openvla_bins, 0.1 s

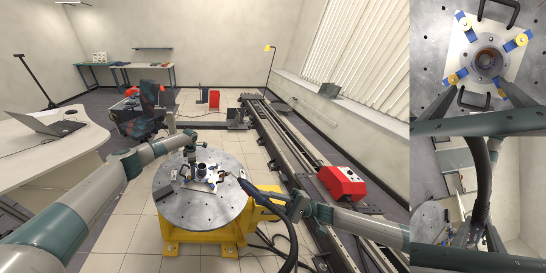R 224 248 554, -97 -22 5, 20 -94 -28, 34. L -82 209 888, 0 81 58, 19 57 -80, 111. Base. Head 0 35. Camera 750, 0 -81 -58

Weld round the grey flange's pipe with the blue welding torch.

128 128 128 128 128 128 47 128 121 123 128 128 128 221 128 128 128 128 128
